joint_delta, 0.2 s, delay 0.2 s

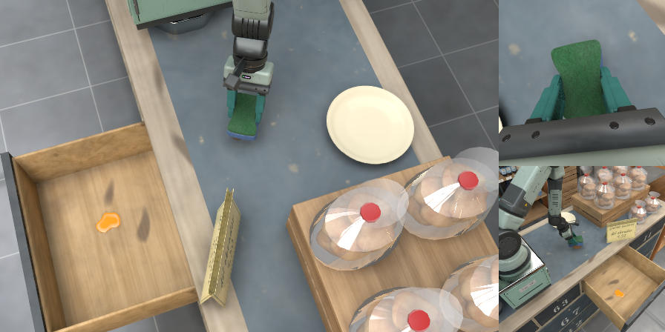R joints -10 50 12 136 -134 34 2, 376 44 943, 38 -16 -91, -52 -85 -7, 49. Camera 909 -187 2013, -35 17 -92, 33 94 5

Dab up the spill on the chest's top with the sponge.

R514502500502469501492499
